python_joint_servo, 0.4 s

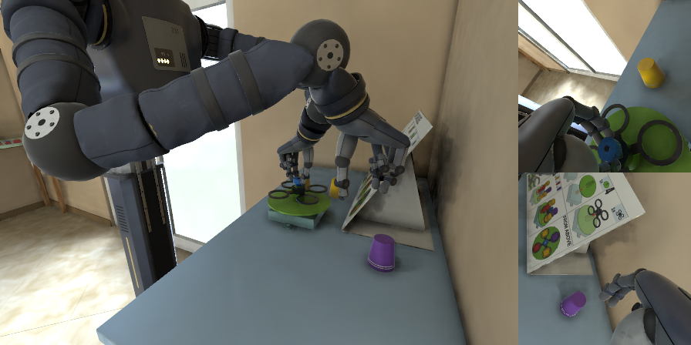R joints 44 22 -38 87 52 -73 -14, 601 -86 183, 0 1 -100, 64 77 1, 60, tips 15 10 124, 24 84 125, 6 84 125, -10 40 66, -21 39 59. L joints 76 18 -105 83 99 -100 -147, 420 113 111, -1 -1 -100, 82 -57 0, 23, tips 15 -28 124, 24 -66 125, 7 -66 124, -10 -43 56, -22 -41 51. Torso joints 802. Base. Camera 635 -495 336, -46 83 -30, 88 47 -4
right.servo_j([0.762, 0.390, -0.670, 1.513, 0.911, -1.276, -0.245])
right.gripper.move(0.060)
right.move_thumb(0.015, 0.010, 0.124)
right.move_index(0.024, 0.084, 0.125)
right.move_middle(0.006, 0.084, 0.125)
right.move_ring(-0.010, 0.040, 0.066)
right.move_little(-0.021, 0.039, 0.059)
left.servo_j([1.327, 0.309, -1.841, 1.452, 1.731, -1.746, -2.570])
left.gripper.move(0.023)
left.move_thumb(0.015, -0.028, 0.124)
left.move_index(0.024, -0.066, 0.125)
left.move_middle(0.007, -0.066, 0.124)
left.move_ring(-0.010, -0.043, 0.056)
left.move_little(-0.022, -0.041, 0.051)
torso.move(0.802)
base.move(0.000, 0.000, 0.000)

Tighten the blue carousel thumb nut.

right.servo_j([0.762, 0.390, -0.670, 1.513, 0.910, -1.276, -0.244])
right.move_index(0.024, 0.085, 0.125)
left.servo_j([1.358, 0.270, -1.904, 1.517, 1.630, -1.771, -2.740])
left.gripper.move(0.008)
left.move_thumb(0.015, -0.039, 0.121)
left.move_index(0.023, -0.062, 0.124)
left.move_middle(0.007, -0.062, 0.123)
left.move_little(-0.021, -0.041, 0.052)
base.move(0.000, 0.000, 0.001)
